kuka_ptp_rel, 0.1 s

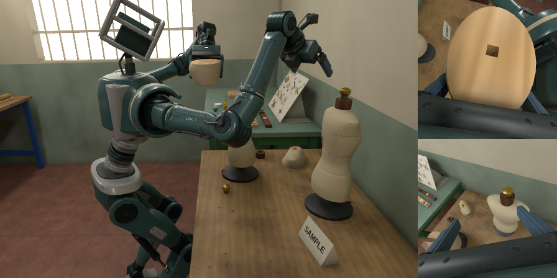R joints 86 74 -29 90 -95 97 2, 465 -476 513, 75 14 -64, 18 -98 0, 110. L joints 102 7 -57 90 -56 87 -25, 291 -115 471, -34 -55 -76, -85 53 0, 105. Torso joints 350. Base. Camera -248 -1123 651, 44 82 -37, 88 -48 -2

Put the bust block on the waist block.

R: PTP_REL {A1 -0.16, A2 0.19, A3 0.06, A4 -0.09, A5 0.16, A6 -0.14, A7 -0.16}
L: PTP_REL {A1 0.09, A2 -0.20, A3 -0.07, A4 -0.14, A5 -0.05, A6 -0.02, A7 0.04}
L: GRIP(95.1)
SET_base({forward 9.4, left 15.1, turn_left 0.00})
